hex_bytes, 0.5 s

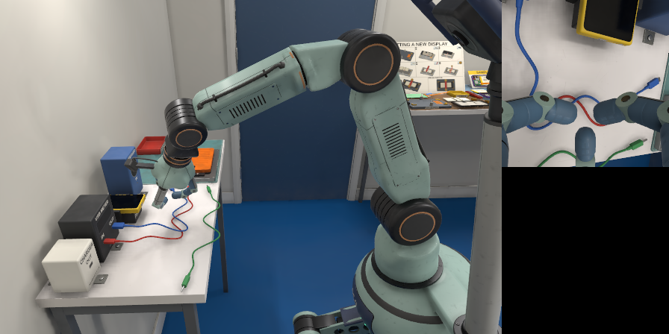R -213 435 671, -34 88 34, 33 -23 92, 17, tips 0 -17 132, 14 8 132, -15 9 133. Base. Camera 516, -1 47 88, 100 2 0

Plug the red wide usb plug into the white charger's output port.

7DDC52A776305DDD85E03800800800800800800800800800800800800
